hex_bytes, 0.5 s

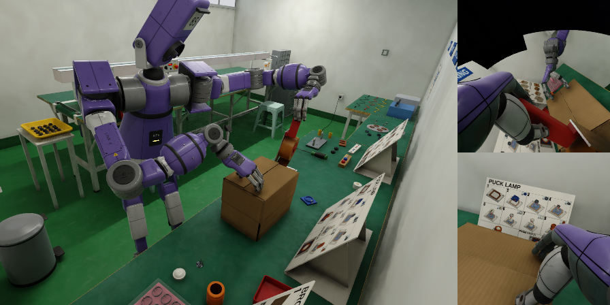R 119 510 777, 32 90 28, 76 -7 -64, 73, tips 17 3 124, 21 91 126, 4 92 125, -11 92 121. L 309 337 991, -9 92 -37, 59 35 73, 17, tips 20 -23 125, 19 -56 125, 4 -54 126, -12 -46 120. Base. Camera 1522, 4 46 89, 100 -8 0

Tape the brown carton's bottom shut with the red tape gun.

8008008008008008003AE8008008008008008008008008008008008008007F78079AA7B771BF8A7EE8018008048027FF800800800800800800800800800
